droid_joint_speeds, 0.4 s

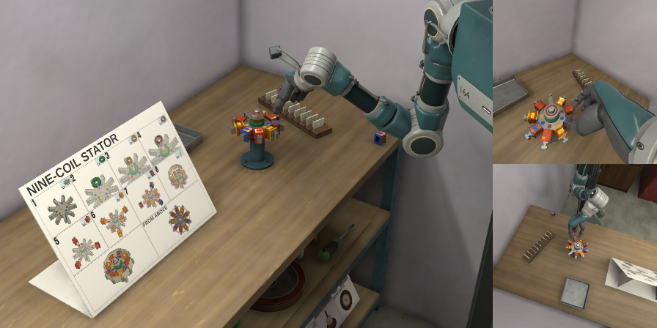R joints -6 12 26 130 -27 -105 90, 342 -457 972, 41 -21 -89, -43 -90 2, 13, tips 15 27 124, 15 67 126, 6 43 74, -10 41 65, -22 39 59. Torso joints 784. Base. Camera 895 1049 1858, -25 -80 -55, -95 30 -1

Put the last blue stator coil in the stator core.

[-0.01, 0.01, 0.05, 0.05, 0.07, 0.00, -0.08, 0.86, 0.000, 0.000, 0.000, 0.000, 0.000, 0.000, 0.000, 0.000, 0.000, 0.000, 0.000, 0.000, 0.000, 0.000, 0.000, 0.000, 0.000, 0.000, 0.000]
